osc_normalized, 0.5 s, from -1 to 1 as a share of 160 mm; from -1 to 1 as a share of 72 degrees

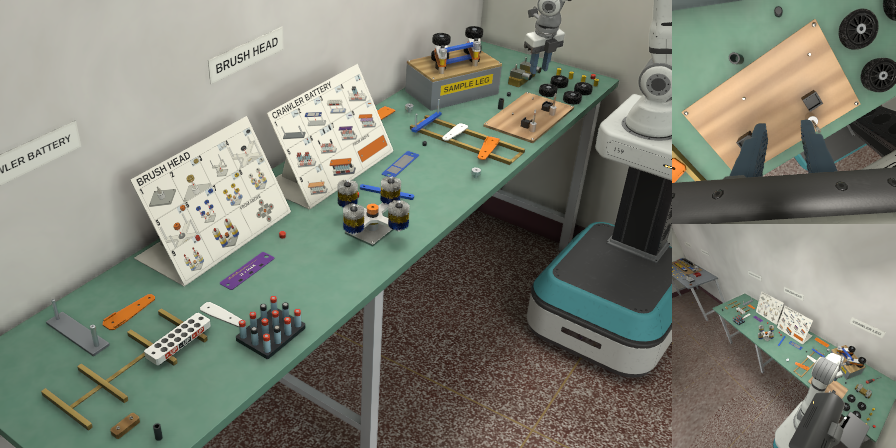R 85 -364 165, -10 -7 -99, -88 47 5, 33. Base. Camera 2318 599 1239, -64 -51 -58, -62 78 0

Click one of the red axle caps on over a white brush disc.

[-0.742, 0.074, 0.073, -0.026, 0.010, -0.239, 0.41, 0.000, 0.000, 0.000]
